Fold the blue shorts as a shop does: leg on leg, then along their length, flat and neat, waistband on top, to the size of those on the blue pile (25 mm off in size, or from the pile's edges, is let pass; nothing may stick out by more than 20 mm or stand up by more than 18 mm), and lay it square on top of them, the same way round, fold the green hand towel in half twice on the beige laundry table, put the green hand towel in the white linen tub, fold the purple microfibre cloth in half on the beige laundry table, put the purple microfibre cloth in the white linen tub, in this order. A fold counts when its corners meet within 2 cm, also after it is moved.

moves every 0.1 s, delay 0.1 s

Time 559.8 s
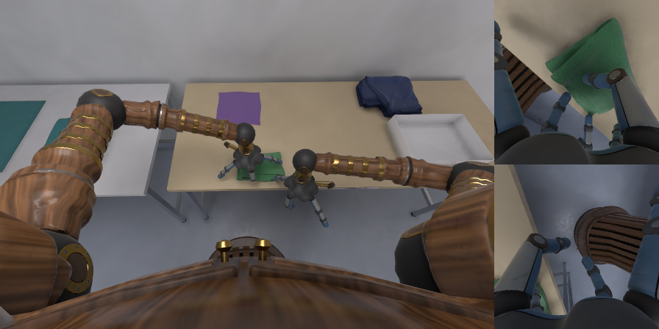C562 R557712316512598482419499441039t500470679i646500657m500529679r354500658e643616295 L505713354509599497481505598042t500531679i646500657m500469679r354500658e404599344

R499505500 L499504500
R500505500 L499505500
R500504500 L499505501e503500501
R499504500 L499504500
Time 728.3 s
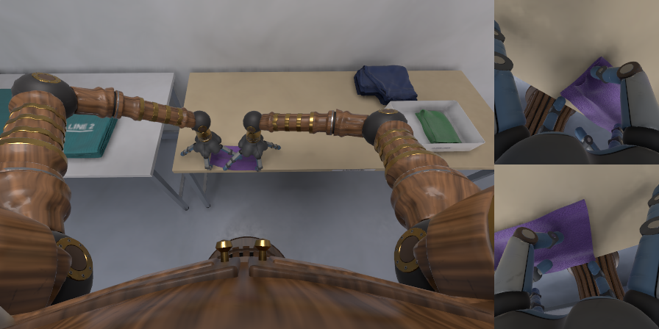C562 R509717372502600498539497408077t500453679i646500658m500550681r354500657e599612336 L456719377500600501509499600079t500550679i646500658m500451679r354500658e384583339

R514495502497500499500
R516498502
R516501501498500499500
R512503500
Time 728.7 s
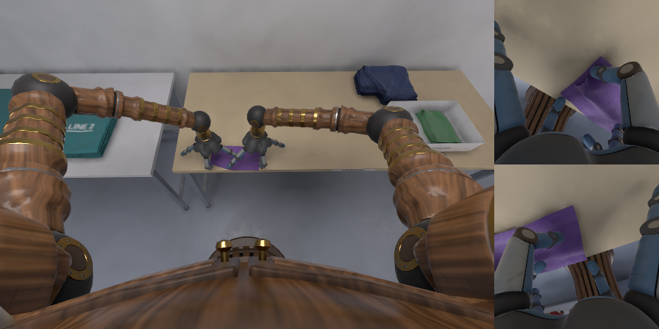C562 R515715373503600493539493408073t500453679i646500658m500547679r354500657e602610336 L456719377500600501509499600079t500550679i646500658m500451679r354500658e384583339

R507506500
R503507499
R501505499
R500502498500501500500
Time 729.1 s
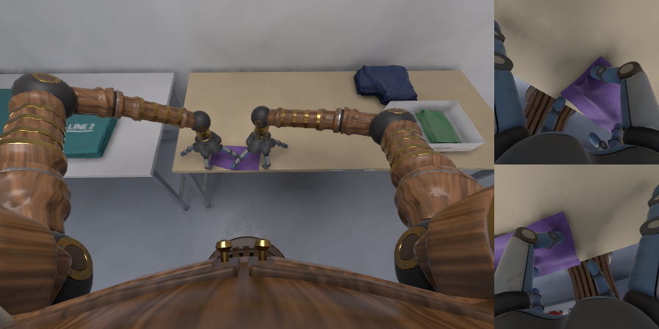C562 R518717373504600492539491408073t500453679i646500658m500546679r354500657e603611335 L456719377500600501509499600079t500550679i646500658m500451679r354500658e384583339

R499501495500502500500
R499500493500504500500
R499499492500505500500
R499499492500505500500
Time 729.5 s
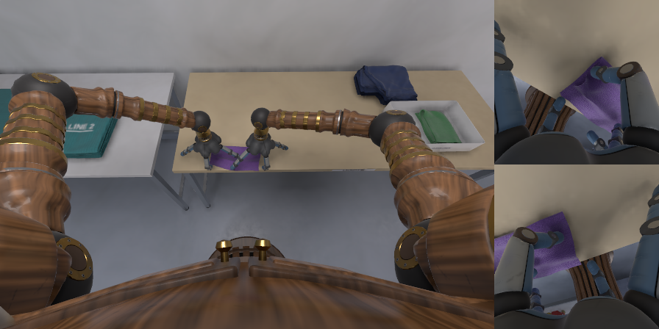C562 R518718372503600492536491407073t500453679i646500658m500546679r354500657e604612334 L456719377500600501509499600079t500550679i646500658m500451679r354500658e384583339

R499499491500505500500
R498499490500506500500
R498500490500507500500
R498500490500507500500
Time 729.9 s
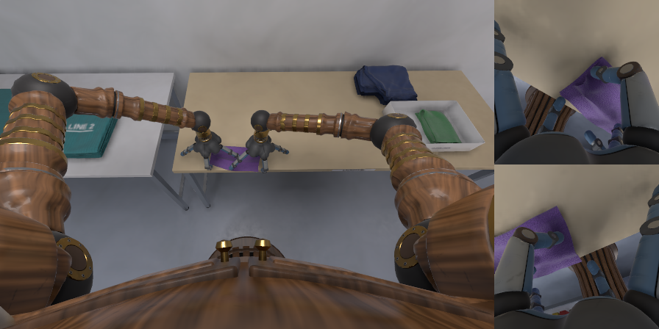C562 R517718368503600491528491404073t500453679i646500658m500546679r354500657e605614333 L456719377500600501509499600079t500550679i646500658m500451679r354500658e384583339

R498500489500506500500
R498499489500506500500
R498499490500507500500e500502499
R498499490500507500500
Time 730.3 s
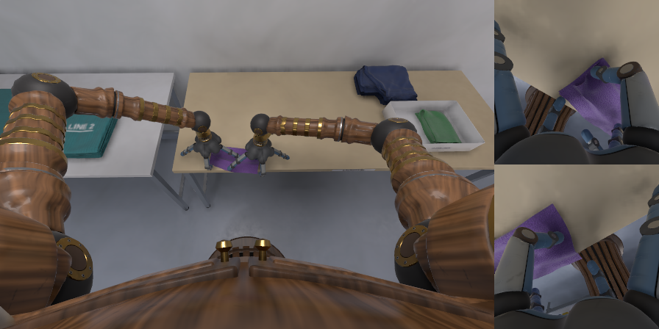C562 R516718364502600491518491402073t500453679i646500658m500546679r354500657e606616331 L456719377500600501509499600079t500550679i646500658m500451679r354500658e384583339

R498499491500506500500
R498500491500505500500
R498500492500505500500
R499500493500505500500
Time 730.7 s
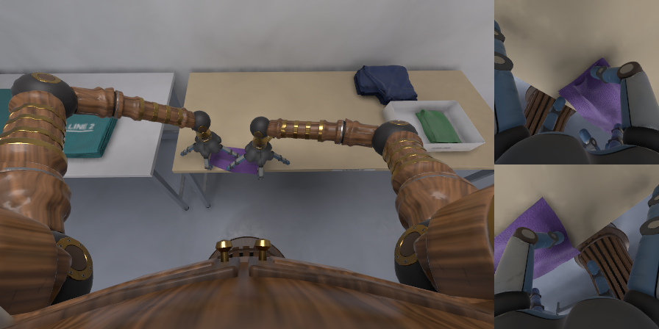C562 R515718360501600491508491401073t500453679i646500658m500546679r354500657e607617329 L456719377500600501509499600079t500550679i646500658m500451679r354500658e384583339

R499499493500504500500
R499499495500502500500
R500500498500501500500
hold
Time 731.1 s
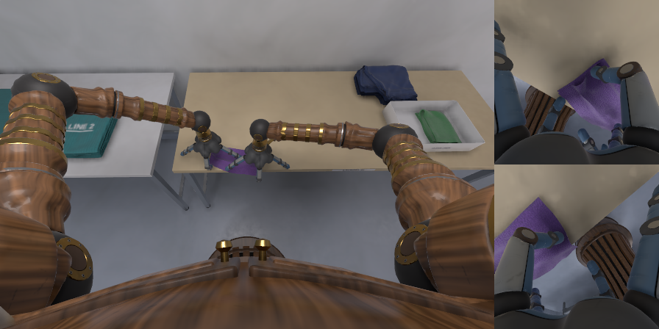C562 R514718358500600491502491400073t500453679i646500658m500546679r354500657e607619328 L456719377500600501509499600079t500550679i646500658m500451679r354500658e384583339

hold
hold
R500498499
R500495499
R500492499
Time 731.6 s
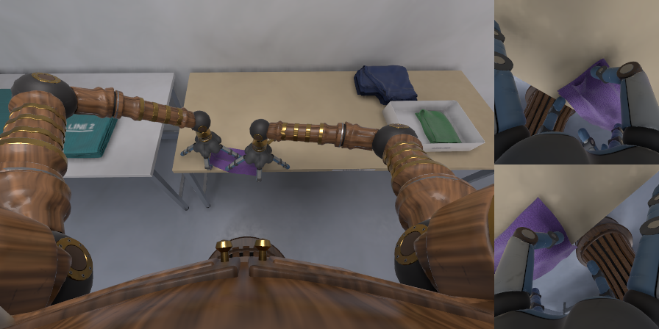C562 R514718358500600491502491400073t500453679i646500658m500546679r354500657e607619328 L456719377500600501509499600079t500550679i646500658m500451679r354500658e384583339

R500491502
R499492505
R498496510
R498499515
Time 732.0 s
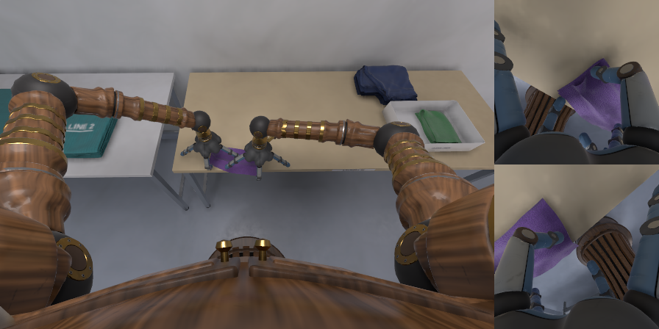C562 R514714360500600491502491400073t500453679i646500658m500546679r354500657e607617329 L456719377500600501509499600079t500550679i646500658m500451679r354500658e384583339

R498501515
R499502512
R499502505
hold
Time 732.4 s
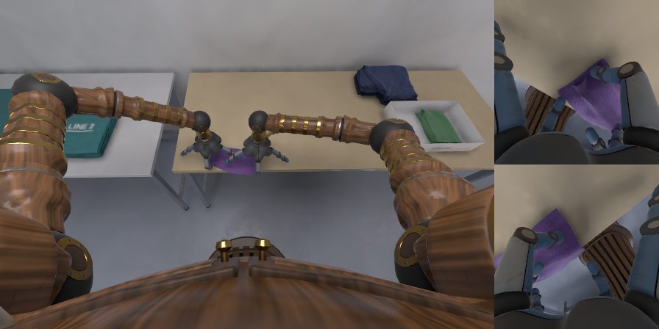C562 R513715366501600491502491400073t500453679i646500658m500546679r354500657e605617331 L456719377500600501509499600079t500550679i646500658m500451679r354500658e384583339

hold
R501499499
hold
hold
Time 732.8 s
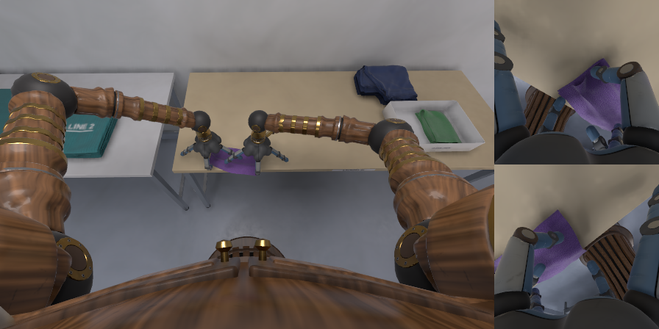C562 R513715366500600491502491400073t500453679i646500658m500546679r354500657e604617331 L456719377500600501509499600079t500550679i646500658m500451679r354500658e384583339

R500504499 L500499500497500500500
R500509500 L500498500494501501500
R500509500 L501498500493501501500
R500506499 L501498500494500500500
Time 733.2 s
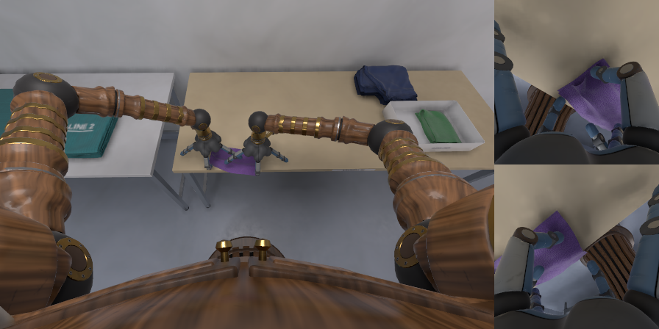C562 R513717367500600491502491400073t500453679i646500658m500546679r354500657e604618331 L456719377500600497510503599079t500549679i646500658m500451679r354500658e385583340

R500502496 L501499498496500500500
R500501493 L500500497
R500501492 L500501496
R500501491 L500501496
